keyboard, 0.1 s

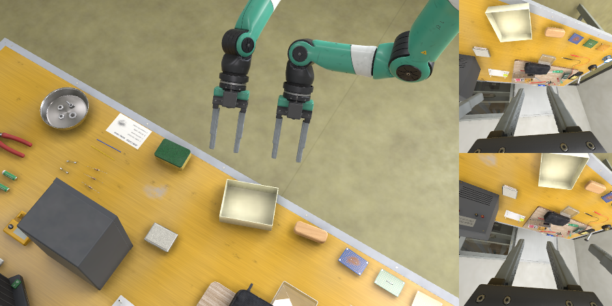R -9 1158 596, -13 63 -77, 98 0 -18, 47. L 140 1159 572, -13 69 -72, 99 0 -17, 47. Base. Camera 2228, 0 90 45, 100 0 0

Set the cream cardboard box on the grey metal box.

R> f10 L> f10
